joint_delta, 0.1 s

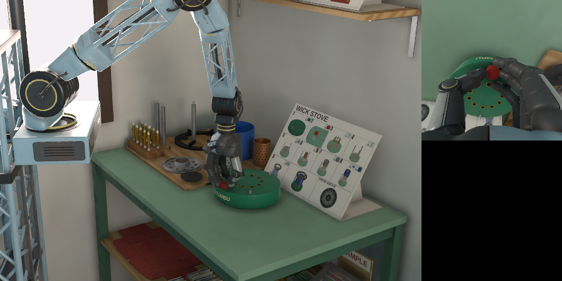R joints 11 49 34 120 -59 29 -60, 583 159 880, 0 1 -100, -62 78 0, 25, tips 0 -22 174, 30 10 174, 0 26 179, -30 10 173. Torso joints 610. Base. Camera 387 -1726 1717, 7 94 -34, 100 -8 1

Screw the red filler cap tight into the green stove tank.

R460483453502550469706485t500521491i500499500m500478493r500498500 B500500500
